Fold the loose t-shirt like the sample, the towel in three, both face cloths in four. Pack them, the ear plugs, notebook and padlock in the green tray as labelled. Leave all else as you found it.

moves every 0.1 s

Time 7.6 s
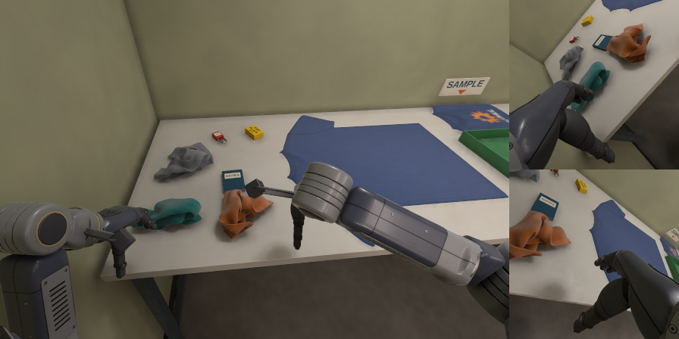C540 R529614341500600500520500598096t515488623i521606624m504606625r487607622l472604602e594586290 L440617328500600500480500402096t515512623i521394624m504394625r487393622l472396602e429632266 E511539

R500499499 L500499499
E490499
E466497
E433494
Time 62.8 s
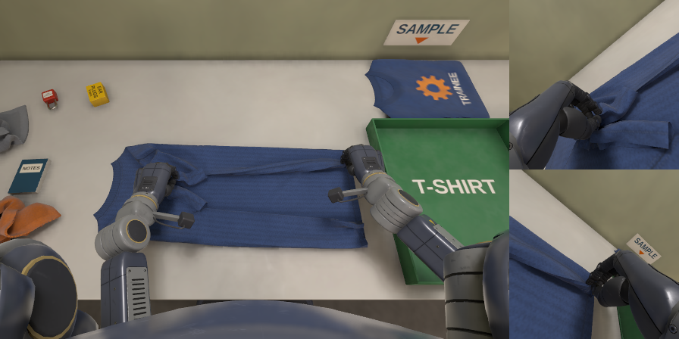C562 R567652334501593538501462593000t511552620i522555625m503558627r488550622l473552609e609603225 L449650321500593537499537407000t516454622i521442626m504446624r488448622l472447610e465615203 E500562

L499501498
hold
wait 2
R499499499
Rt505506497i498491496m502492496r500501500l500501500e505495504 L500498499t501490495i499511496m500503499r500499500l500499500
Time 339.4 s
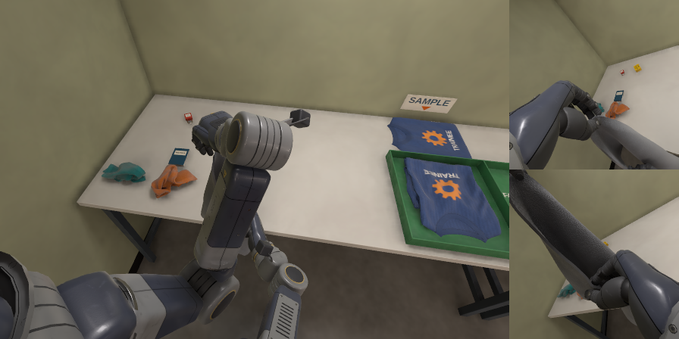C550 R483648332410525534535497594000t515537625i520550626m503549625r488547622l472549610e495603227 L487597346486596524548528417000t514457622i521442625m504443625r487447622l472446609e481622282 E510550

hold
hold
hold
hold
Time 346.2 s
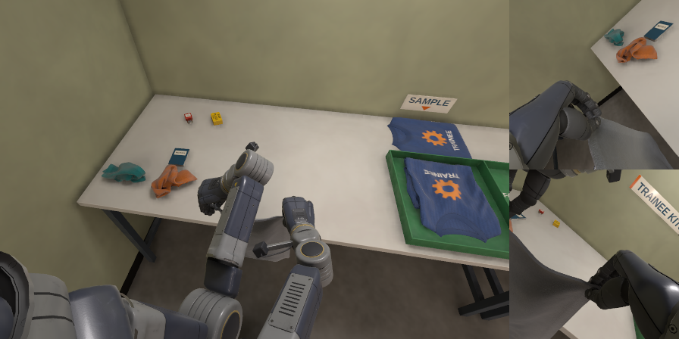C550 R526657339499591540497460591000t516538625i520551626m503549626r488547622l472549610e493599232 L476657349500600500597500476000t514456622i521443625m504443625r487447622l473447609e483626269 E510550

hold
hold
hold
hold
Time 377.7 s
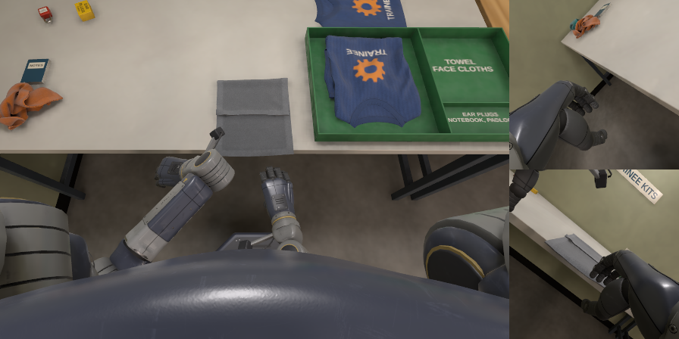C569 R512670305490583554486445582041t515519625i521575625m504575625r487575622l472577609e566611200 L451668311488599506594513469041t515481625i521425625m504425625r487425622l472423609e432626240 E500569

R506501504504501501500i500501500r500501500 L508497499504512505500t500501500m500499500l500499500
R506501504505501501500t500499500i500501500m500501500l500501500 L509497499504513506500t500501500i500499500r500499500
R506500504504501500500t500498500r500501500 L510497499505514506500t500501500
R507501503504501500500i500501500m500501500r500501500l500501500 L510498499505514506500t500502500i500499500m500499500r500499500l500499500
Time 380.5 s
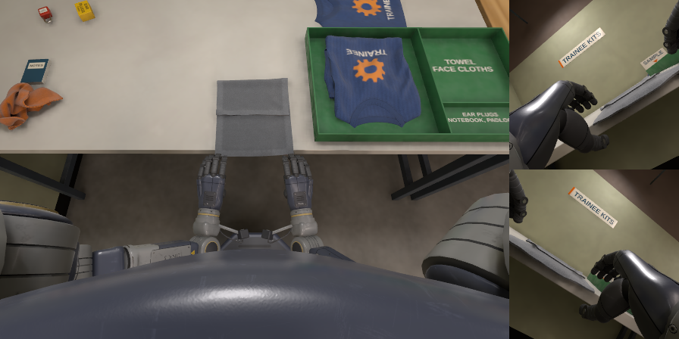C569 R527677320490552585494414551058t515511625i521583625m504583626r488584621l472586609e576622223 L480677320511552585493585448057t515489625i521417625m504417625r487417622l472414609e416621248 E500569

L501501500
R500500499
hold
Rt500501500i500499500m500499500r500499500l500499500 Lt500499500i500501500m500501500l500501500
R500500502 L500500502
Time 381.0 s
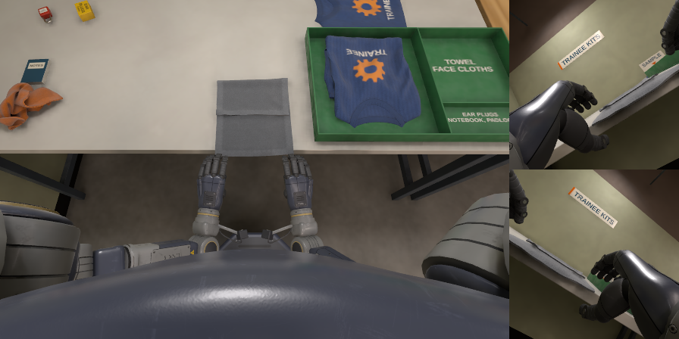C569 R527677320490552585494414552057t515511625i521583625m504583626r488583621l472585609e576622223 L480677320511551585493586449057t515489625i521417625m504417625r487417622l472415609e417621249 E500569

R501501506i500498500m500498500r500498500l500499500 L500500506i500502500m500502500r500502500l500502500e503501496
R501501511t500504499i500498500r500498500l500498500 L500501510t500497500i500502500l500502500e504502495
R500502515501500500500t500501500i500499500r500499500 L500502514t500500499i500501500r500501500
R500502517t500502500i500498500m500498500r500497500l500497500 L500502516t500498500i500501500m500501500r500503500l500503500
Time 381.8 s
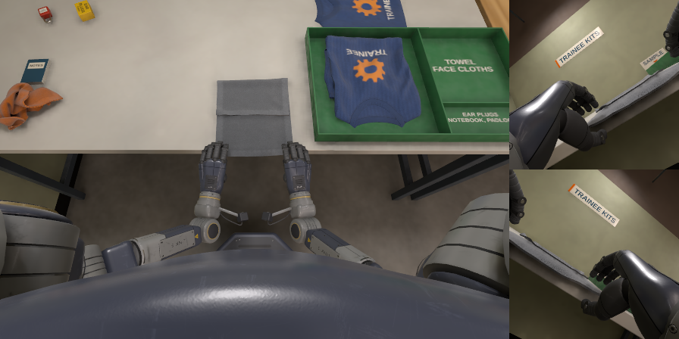C569 R528679333490551585494414551041t515520624i521575625m504577625r488577621l472579609e572625230 L480678333512552585494586449041t515480624i521425625m504423625r487423622l472422609e422623247 E500569

R500500510t500502500i500498500m500499500r500499500l500499500 L499501510t500498500i500502500m500501500
R501501505t500498500i500500501m500499500 L500501505t500492499i500505500m500503500
Ri500501500 L500500501t500502500i500499500m500502500
Ri500501500 Li500498500
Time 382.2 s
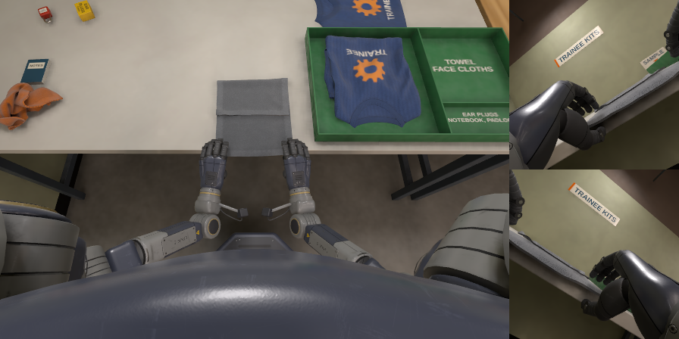C569 R528679335490551585494414551042t515519624i521575626m504576625r488576621l472578609e570626232 L480679335512552585494586449037t515478624i521426625m504425625r487424622l472422609e424624246 E500569

Lt500506501
R500499499
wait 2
R500499500 L500499500
hold
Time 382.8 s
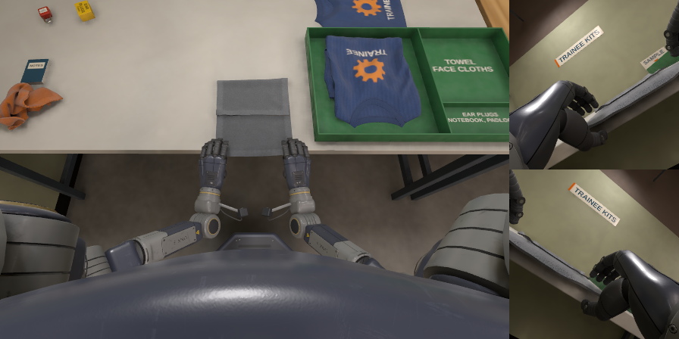C569 R528679335491551585494414551042t515518624i521576625m504576625r488576621l472578609e570626232 L480679335512552585494586449042t515482624i521425625m504425625r487424622l472422609e424624246 E500569

hold
R500496499 L500496499
R500493499t500501500i500499500l500499500 L500493499t500499500r500501500
R500491498t500500501m500499500 L500491499
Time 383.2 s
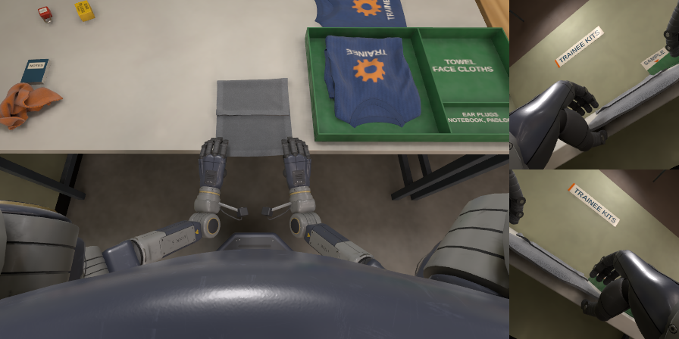C569 R528677335491551585494414551042t515519624i521575625m504576625r488576621l472578609e571625232 L480677335512551585494586449042t515482624i521425625m504425625r487424622l472422609e423624246 E500569

R500489499t500501500r500499500 L500490498t500499500l500501500
R500489499 L501489499i500501500
R500490499m500499500 L500490499i500499500r500502500l500502500
R500492499 L500492499i500501500m500501500r500501500l500501500
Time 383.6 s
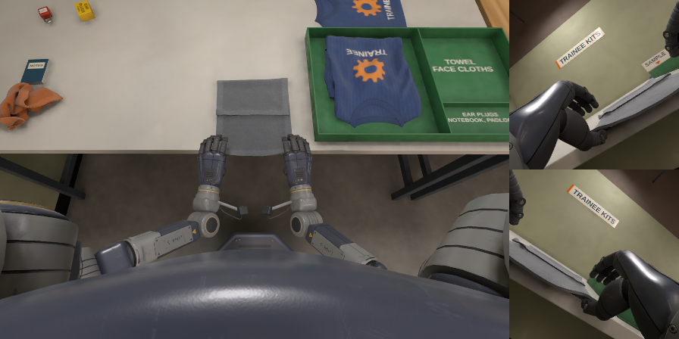C569 R528672335490551585494414551040t515520624i521575625m504575625r488575621l472577609e573624229 L480673335512552585494586449041t515481624i521425625m504425625r487425622l472424609e420622245 E500569

R500493500r500497500l500497500 L500493500i500499500m501500500r500502500l500501500
R500494503i500499500r500499500l500499500 L500494502t500495499i500502500m500501500r500504500l500504500
R500495506r500498500l500498500 L500496504t500499500m500501500r501500500l501500500
R500496507t500505500i500497500m500499500r500496500l500495500 L500497505500500501500t500496500r500503500l500503500
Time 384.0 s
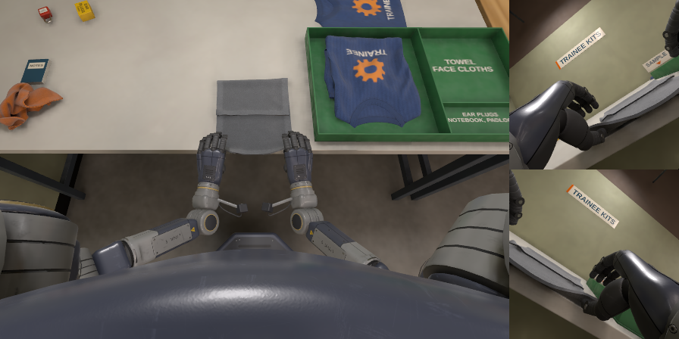C569 R528670337491551585494414551039t515520624i521574625m504574625r488573621l472575609e573624229 L480671337512552585493586449038t515479624i521426625m504426625r488428622l473425609e419622245 E500569

R500498506t500499500i500499500m501500500r499500500l500499500 L501497504t500501500r500498500l500498500
Rt500500501m500499500r500502500l500502500 L500498502t500501500
Rt500499500
Rr500501500 L500500499
hold
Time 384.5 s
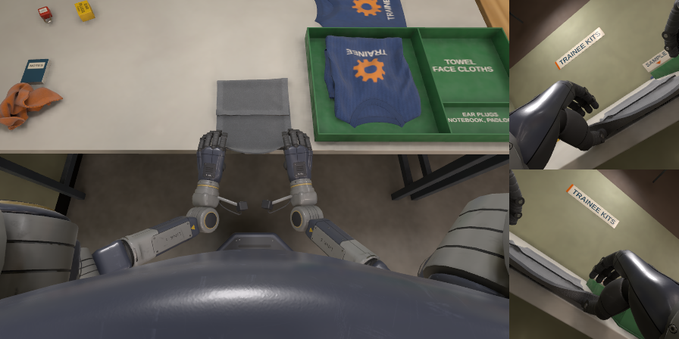C569 R528670339490551585494414551037t515521624i521573625m504573625r487574622l472576609e573625230 L480670338511552585493586449038t515479624i521427625m504426625r487426622l472424609e419622245 E500569

hold
Rt500502500i500499500r500494500l500494500 L500500499r500504500l500504500
R500501498t500509499i500495500m500498500 L500501498t500493499i500503500m500502500r500505500l500505500
R500502498t500505500m500495500r500496500l501496500 L500502497t500497500m500503500r500503500l500503500
R500502498499500499500t500504500i500495500r500496500l501497500 L500502498t500496500i500504500m500505500r500505500l500505500
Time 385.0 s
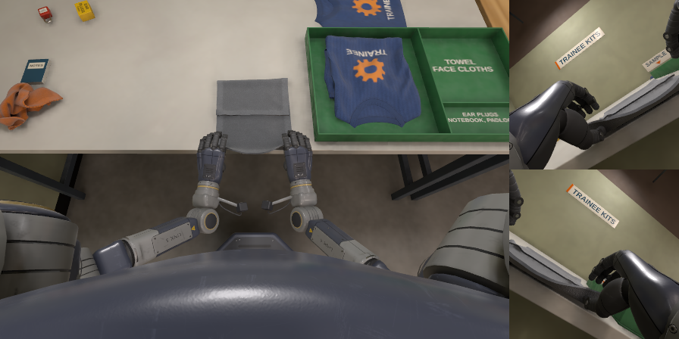C569 R528671338491551585494414551028t515527624i521568625m504570625r487568622l472570609e573625230 L480671337511552585493586449032t515475624i521429625m504429625r487430622l472428609e419622245 E500569

R501502498t500502501i500496500m500495500 L500502498t500498500i500504500m500505500
R501502497t500502500m500499500r500495500l500495500 L500502498t500497500i500504500m500505500r500506500l500505500
R500502497t501512497i500493498m500497499r500495500l500495500 L500502498t500497500i500504500m500505500l500504500
R500502498t500505500i500495500m500495500r500495500l500495500 L500501498t500497500i500504500m500505500r500505500l500505500
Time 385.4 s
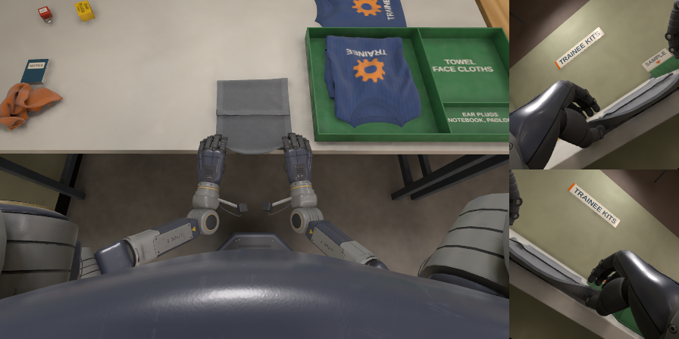C569 R528672337491552585494415552016t516534623i521562624m504566625r487562622l473565609e573624230 L480672337511552585493586449023t515472624i521434625m504435625r487437622l472434609e420622245 E500569

R500502498 L500501498t500497500i500504500m500505500
R500502498t499499502i500498501m500496501r500496500l500496500 L500502498t500493500i500504500m500505500r500505500l500505500
R500502498t499503500i500496500m500495500 L500502498t500497500i500504500m500505500
R500501498t500505500i500495500m500495500r500495500l500494500 L500502498500500499500t500497500i500504500m500505500r500506500l501505500
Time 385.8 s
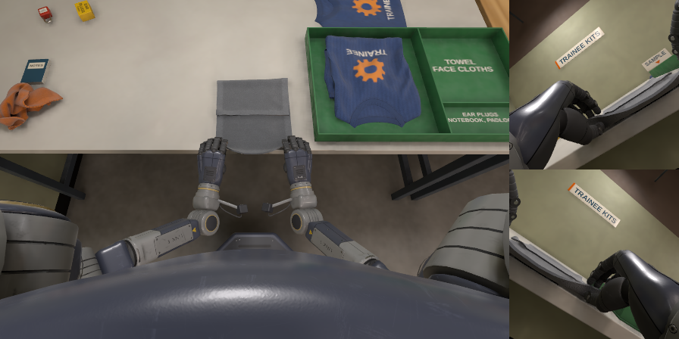C569 R528673337491552585494415552009t515535625i521558625m504560625r487558622l473560609e573625230 L480673336511552585493586449012t516467624i521439625m504442625r487442622l472440609e420623245 E500569

R500501498t500506500i500494500m500494500r500495500l500494500 L500502498t499497500i500504500m500505500r500506500l501505500
R500502498t500505500i500495500m500495500r500495500l500494500 L500502498i500504500m500505500r500506500l500505500
Rt500505500i500494500m500494500r500495500l500494500 Lt500496500i500504500m500505500r500506499l500505500
Rt500507500i500493499m500494500r500495500l500494500 Lt500496500i500505500m500505500r500506499l500505500
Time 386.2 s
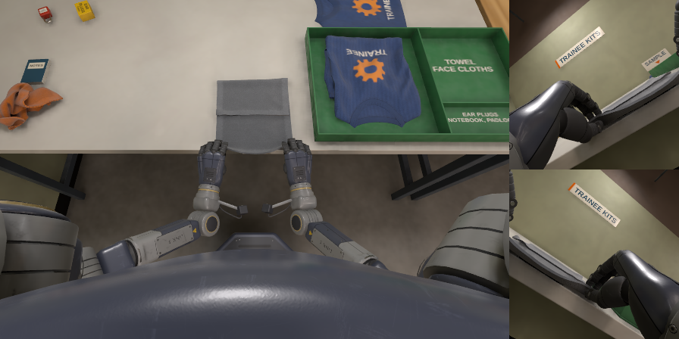C569 R528674337491552585494415552002t515537626i521554627m504554626r487551622l472552610e572625230 L480674336512552585494586449003t515464624i521444625m504448626r487450622l472446609e421623245 E500569

Rt500509499i500492498m500494499r500495500 Lt500496500i500505500m500505500r500504500l500505500
Rt500506498i500494498 Lt500495500i500505500m500505500l500504500
Rt501518494i499489496m501494497 Lt500494500i500506499
Rt502529488i498484493m501492495 Li500507499
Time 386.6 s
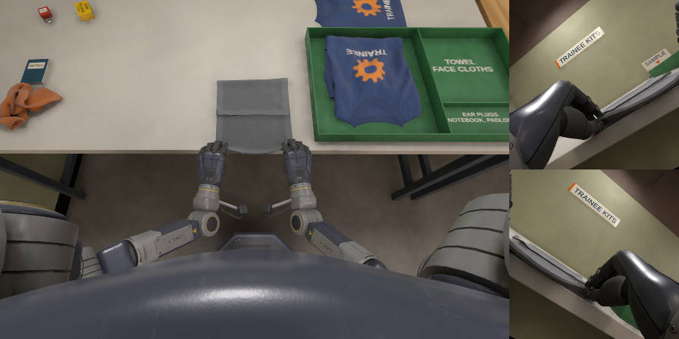C569 R528674337491552585494415552000t516537626i522551626m504551626r487547622l472549610e572625230 L480674336512552585494586449000t515464626i522447626m504450627r487453622l472451609e421623245 E500569

Rt503536484i497482492m501491495 Lt501487496i499507497m500506497
Lt502476491i498513495m501509496
Lt504466484i498518492m501511494
hold
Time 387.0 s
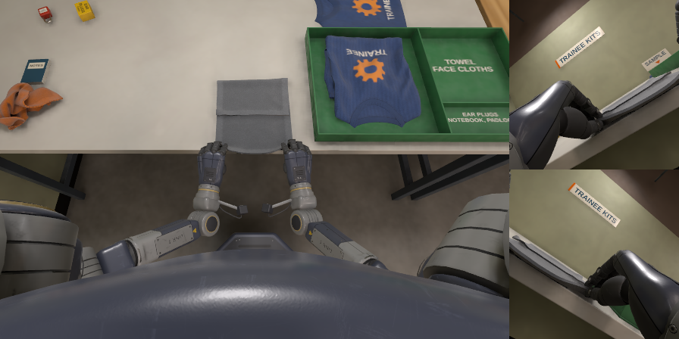C569 R528674337491552585494415552000t516539626i523551626m503550625r487547622l472549610e572625230 L480674336512552585494586449000t514463625i520449626m502452626r487453622l472451609e421623245 E500569

hold
Li500518492
L500499499
R500496500499501500500 L500496500499500500500
R500491502497501500500 L500491502497499501500
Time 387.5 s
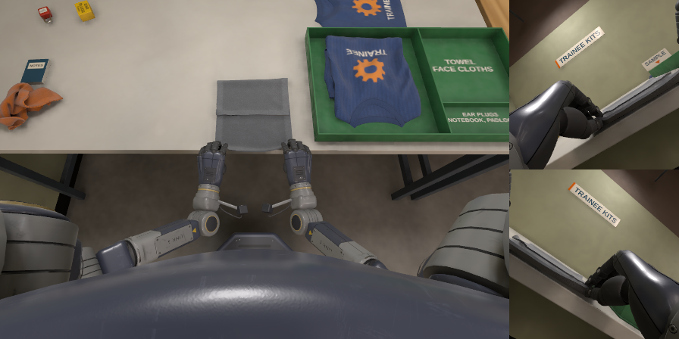C569 R528673337492553585494415552000t516539626i523551626m503550625r487547622l472549610e572625230 L480673336512552584494585448000t514461625i521449626m502452626r487453622l472451609e420623245 E500569

R501486505495501500500 L500486505495499501500
R501482508493501500500 L500482507494499501500
R500481509492501500500 L500480508493499501500
R500481510492501500500 L500480509492500501500
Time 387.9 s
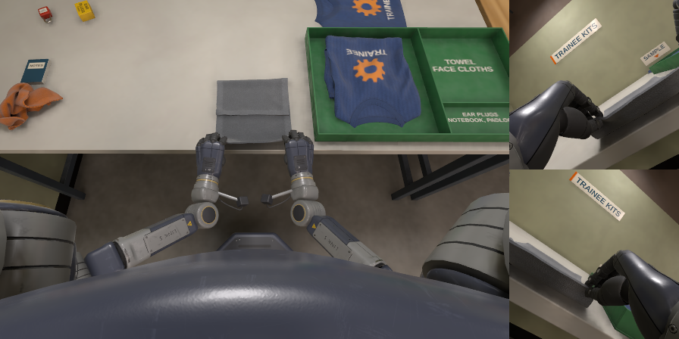C569 R528667340493561579495421561000t516539626i523551626m503550625r487547622l472549610e573623226 L480666339509560579493580440000t514461625i522449626m502452626r487453622l472451609e417621243 E500569

R500481511492500499500 L499481511492500502500
R500482512491500499500 L500482512491500501500
R501483513491500499500 L500482513491500501500
R500483514491500499500 L500483514491500501500
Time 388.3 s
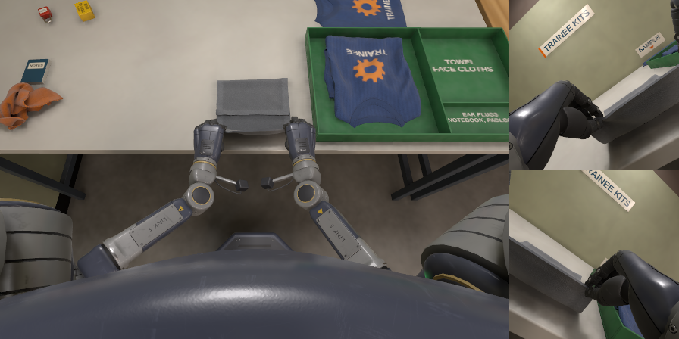C569 R528659346494571570494430571000t516539626i523551626m503550625r487547622l472549610e568624224 L479659345508571570492571430000t514461625i522449626m502452626r487453622l472451609e417621239 E500569

R500485513492500499500 L500486513492500501500
R500487512494500499500 L500488511493500501500
R500490511494500499500 L500490511494500501500
R501491513493500499500 L499491513493500501500
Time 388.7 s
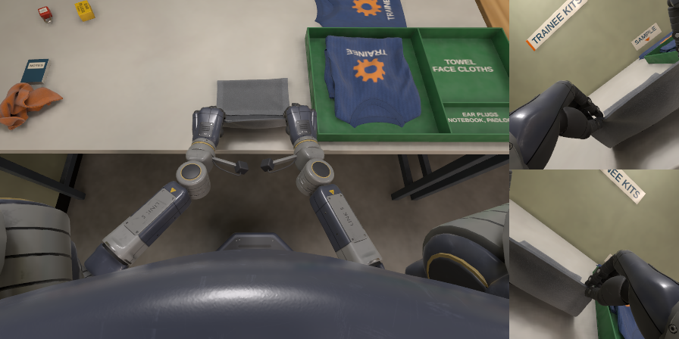C569 R528654351494578562494438578000t516540626i523551626m503550625r487547622l472549610e562625227 L479654350507578562491562422000t514461625i522449626m502452626r487453622l472451609e423623238 E500569

R501491515491500499500 L500490515492500501500
R499491517491500499500 L500490517491500502500
R499492518491500499500 L500490519491500502500
R499493519490500499500 L500491519492500501500
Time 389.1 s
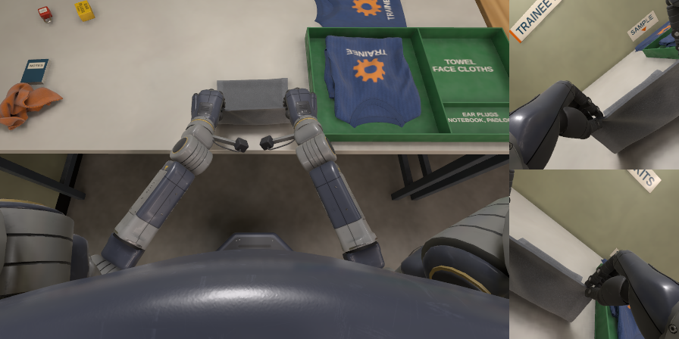C569 R528650359495586551493448585000t516540626i523551626m503550625r487547622l472549610e560628237 L479650358506586551490551415000t514461625i522449626m502452626r487453622l472451609e433627242 E500569

R499493518491499499500 L500494518492500501500
R500494516492499499500 L500496515492500501500
R501496514494500499500 L500497512494500501500
R501497510496500500500 L499497510496500501500
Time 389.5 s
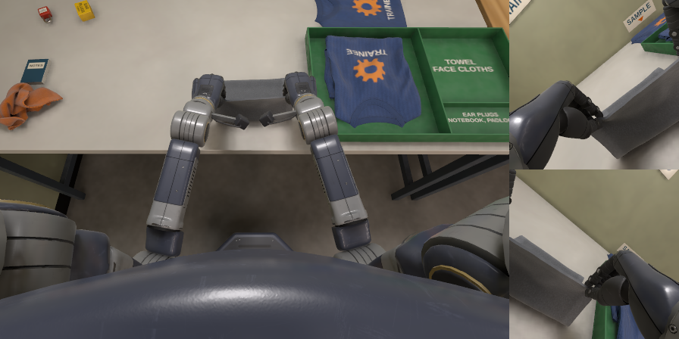C569 R528648366496591540492459591000t516540626i523552626m503550625r487547622l472549610e554629248 L479649364505591541490541409000t514461625i522449626m502452626r487453622l472451609e458628245 E500569

L499497505
L499498500500500501500
R499499498
hold
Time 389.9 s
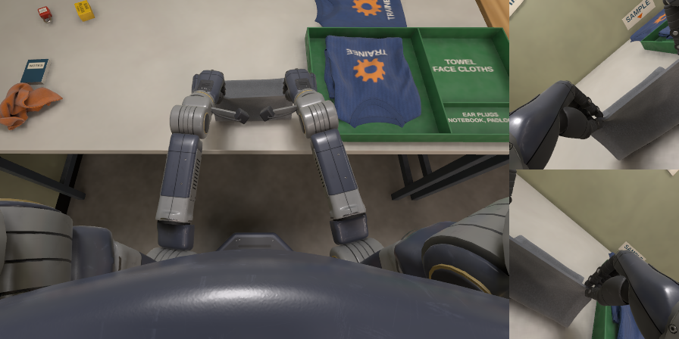C569 R528648367496592539492461592000t516540626i523552626m503550625r487547622l472549610e553629250 L479648366504592539489539409000t514461625i522449626m502452626r487453622l472451609e463628247 E500569

hold
hold
R500500504498500499500 L500501504498500500500
R500500510496500499500 L500501509496500500500
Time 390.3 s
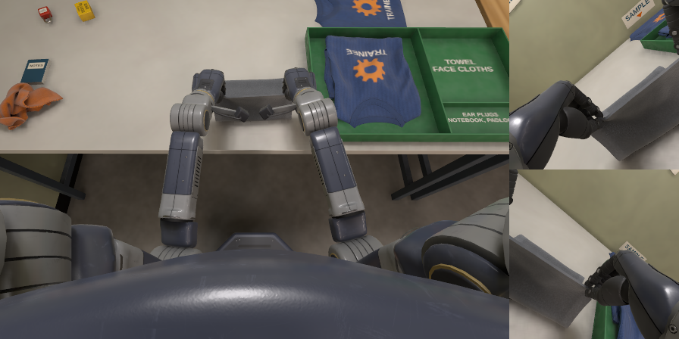C569 R528648369496593537492463592000t516540626i523552626m503550625r487547622l472549610e553629251 L479648367504593537489537408000t514461625i522449626m502452626r487453622l472451609e465627248 E500569

R500501515493500499500 L500502515493500501500e536489524
R500503519492500499500 L500503519491500501500e538486531
R500504520491500499500 L500504520491500501500e531484534
R499505519491500499500 L500505519491500501500e524484534
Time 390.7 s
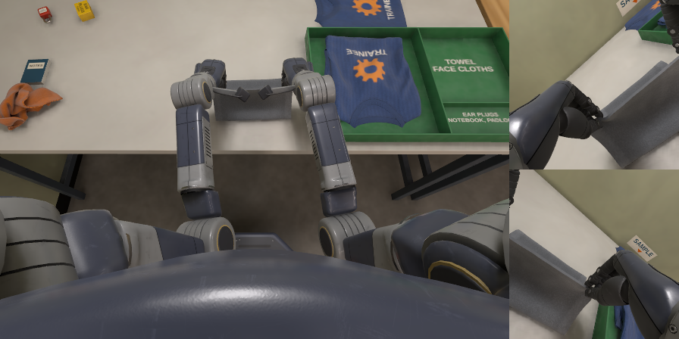C569 R528651376497597525491475596000t516540626i523552626m503550625r487547622l472549610e548627262 L479651375503597524489525404000t514461625i522449626m502452626r487453622l472451609e480622260 E500569

R499505518491500499500 L500505518491500501500
R499506517491500498500 L500506517491500501500
R499506517491500499500 L499507517492500501500
R500508516491500499500 L500508517492500501500
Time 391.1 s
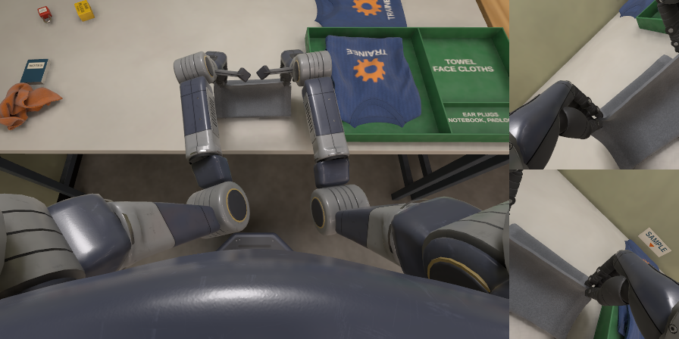C569 R528654384499599511491489599000t516540626i523552626m503550625r487547622l472549610e544623276 L479654383501599511488511401000t514461625i522449626m502452626r487453622l472451609e486615274 E500569

R500510516492500499500 L500510516492500501500
R499512516492500499500 L500511515492500501500
R499513515492500499500 L499513514492500501500
R500513513492500499500 L499514514492500501500
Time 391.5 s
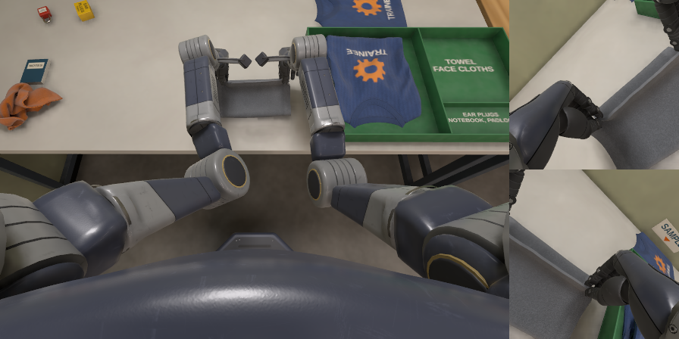C569 R527660390500600498490502600000t516540626i523552626m503550625r487547622l472549610e542616287 L479660389500600498488498401000t514461625i522449626m502452626r487453622l472451609e486607286 E500569

R500514512492500499500 L500515513492500501500
R499515512492501499500 L500515511492500501500
R499515510493500499500 L499515510492500501500
R500515508493500499500 L499515509493500501500
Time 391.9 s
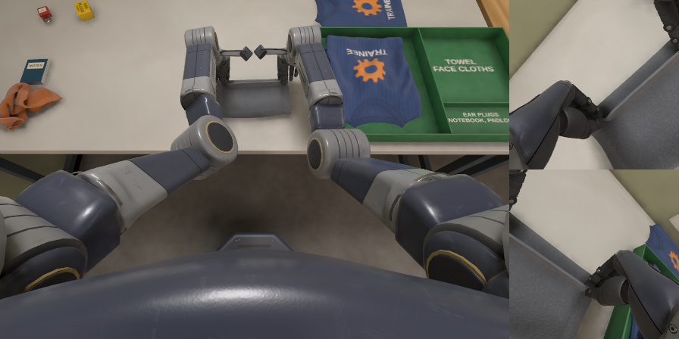C569 R527667395501599485491515598000t516540626i523552626m503550625r487547622l472549610e542607299 L479667394498599485488485402000t514461625i522449626m502452626r487453622l472451609e481600298 E500569

R499513506494500499500 L500513506494500501500
R500509503496500499500 L499509503496500500500
R500504500498500500500 L499504500
R500500498 L500500498500499500500
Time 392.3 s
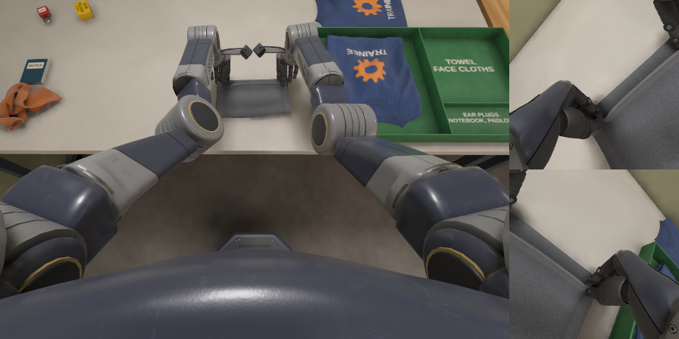C569 R527671397502598479491521597000t516540625i523552626m503550625r487547622l472549610e542598306 L479671396498598480488479403000t514461625i522449626m502452626r487453622l472451609e475596305 E500569

hold
hold
hold
hold
L499499498
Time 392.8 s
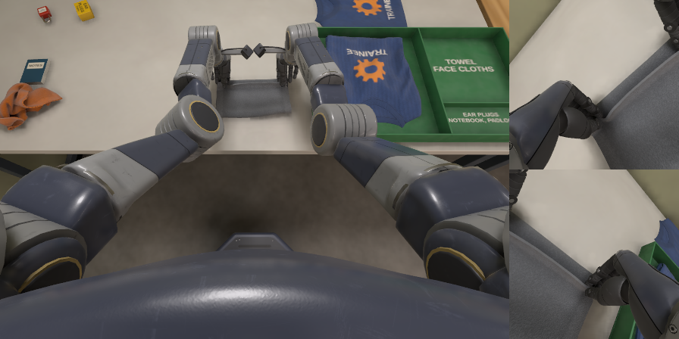C569 R527671397502598479491521597000t516540625i523552626m503550625r487547622l472549610e542598306 L479671396498598480489479403000t514461625i522449626m502452626r487453622l472451609e475596305 E500569

R500499497
hold
hold
hold
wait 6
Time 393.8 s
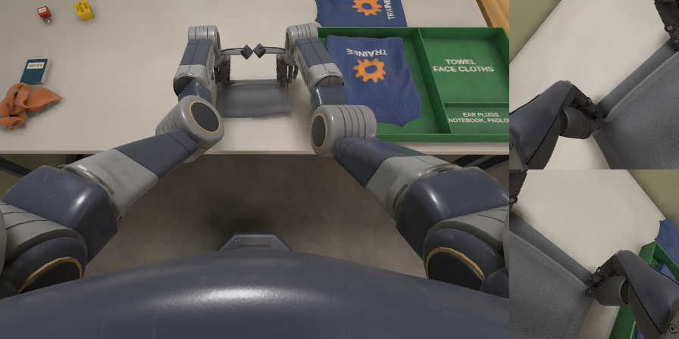C569 R527671397502598479491521597000t516540625i523552626m503550625r487547622l472549610e542599306 L479671396498598480489479403000t514461625i522449626m502452626r487453622l472451609e475596305 E500569

R501499499501500500500t502529487i496483493m501494497r500501500l500501500 L499499499501501500500t504472488i498515494m503507496r500499500l500499500
R501499500502500500500t501517493i497491496m501498498r500503500l500503500 L499499500502501500500t502483494i499508497m502502497r500496500l500496500
R500499500502500500500t499499498i497505500m501508500r501507499l500510500 L500500500502500500500t501500499i499495499m501491499r500492500l499488501
R500499501502500500500t499500499i496503500m500503500r500506500l500505500 L501500500502500500500t500498500i498498500m500496499r500495500l500495500
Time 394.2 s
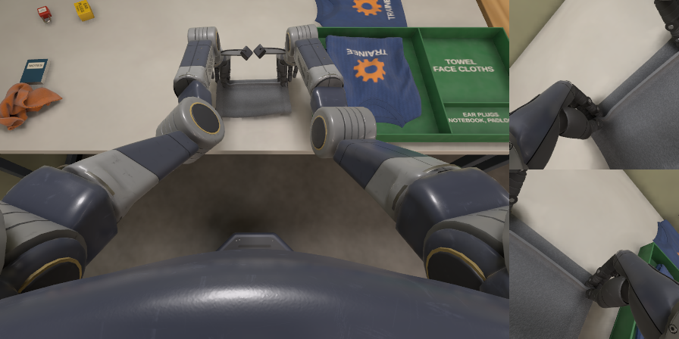C569 R527671397502598482491518598000t513538625i522552626m504554625r488552621l472555610e542599305 L479671396498598482488482402000t514461625i522446626m504447625r487447622l472444610e475596305 E500569

R500499501502500500500t501493499i498513500m500511501r500508500l500510500 L500500501502500500500t501507499i498489498m501488499r500489500l500490500
R501499501503500500500t502498499i499509498m500504500r500504500l500503500 L500499501503500499500t501504500i499495499m501494500r500495500l501497499
R500499500503500500500t501491499i498516498m500510500r500509500l500506500 L499499501t501511499i499489498m500489500r500491500l501492500
R500500500502500500500t500498500i500503499m500502500r500505500 L500500500502500500500t500505500i500496500m500497500r500496500l500496500
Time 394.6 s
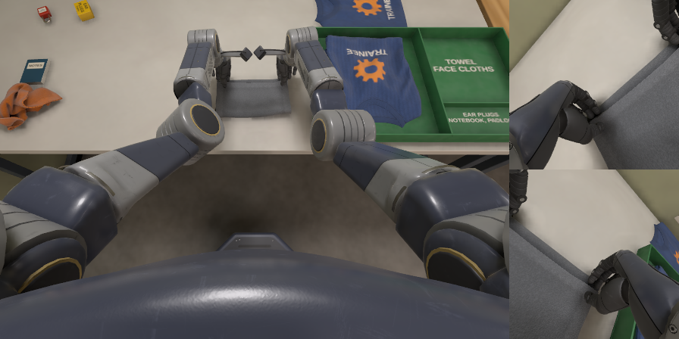C569 R527671399502599485491515598018t515532624i520566625m504563625r488560621l472562610e542600305 L479671398498599485488485402017t515469624i520437624m504436625r487438622l473437609e475597304 E500569

R500500500502500500500t500493500i500505500m500507500r500509500l501508500 L499499501503500500500t500507500i501494501m500494500r500492500l500492500
R501499500502500500500i501501500m500504500l500507500 L500500500502500500500m500497500
R500499499 L500499500
L500498499501500500500
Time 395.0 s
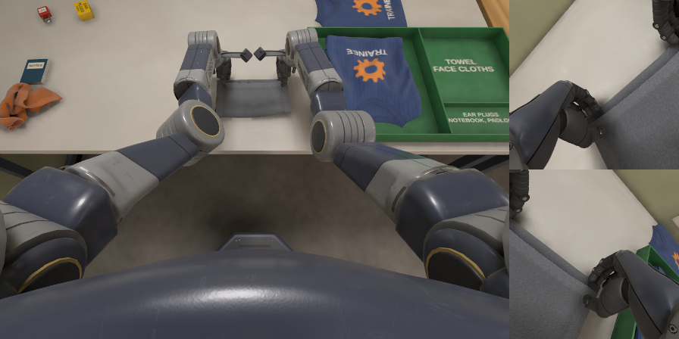C569 R527671399502599487491513599025t515527624i521567625m504567625r488567621l472569610e542601304 L479672399498599487488487402026t515473624i521433626m504433625r487432622l472430609e475597304 E500569

hold
hold
R500495501503500501500t500498500i500502500m500502500r500502500l500502500 L499494501503499499500t500502500i500498500m500498500r500498500l500498500
R501490503507500501500t500495500i500505500m500504500r500505500l500505500 L499489503506499499500t500504500i500496500m500496500r500497500l500496500
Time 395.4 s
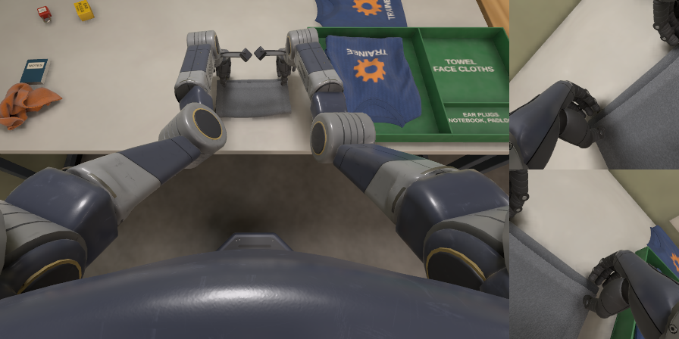C569 R528670400501600491491510599028t515526624i521568625m504568625r488569621l472570610e542601304 L479670400499600491489491401028t515474624i521432626m504432625r487431622l472429609e476598303 E500569

R501485502509500501500m500504500 L499485503508499499500t500504500m500496500r500496500l500496500
R501481500509501502500t500496500i500504500m500504500r500504500l500504500 L499482501508499499500t500503500i500497500m500497500l500497500e512504490
R502480498507502501500 L498480499506499500500t500503500i500498500m500497500r500497500l500497500
R504481496504502500500t500497500i500502500m500503500r500503500l500503500 L497480497504498500500t500504500i500497500m500497500r500497500l500497500
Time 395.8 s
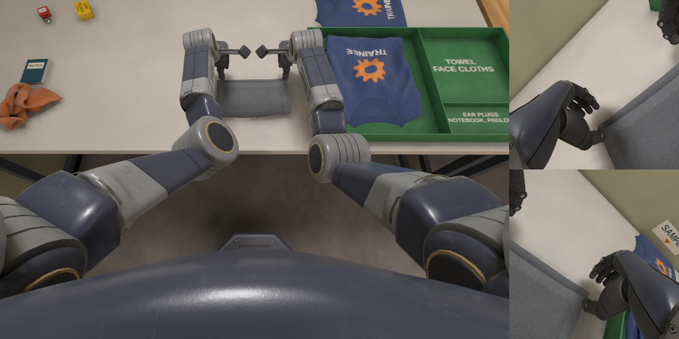C569 R528662401500600502493498600037t515521624i521573625m504573625r488573621l472575610e542608297 L478662401500600501490501400036t515479624i521428626m504427625r487427622l472425609e481600298 E500569

R504481494502502500500 L496481495502498500500t500503500
R504482493501502500500t500497500i500502500m500502500r500502500l500503500 L495481494502498500500t500503500i500497500m500497500r500497500l500497500
R505482490502502500500 L494482491502498500500m500498500l500498500
R507482487502503500500t500497500i500503500m500503500r500502500l501502500 L493482488502497500500t500503500i500497500m500497500r500497500l500497500
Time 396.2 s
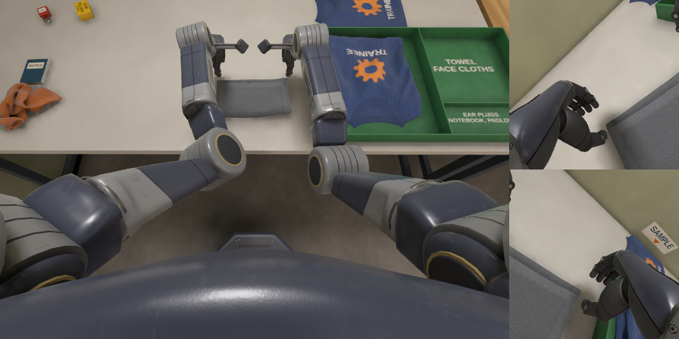C569 R530654398500600505496495600042t515518624i521575625m504575625r488576621l472578610e542612292 L476654398500600505494505400043t515482624i521424626m504424625r487424622l472422609e485602294 E500569

R508482484501503500500m500502500r500502500 L492482486
R509482483501502501500t500497500i500503500m500503500r500503500l500502500 L492483484501498499500t500503500i500497500m500498500r500498500l500497500
R509484480502502501500 L491484480502497499500
R509485478502502500500t500498500i500502500m500502500r500502500l500502500 L490484478502497500500t500502500m500498500r500498500e507507484
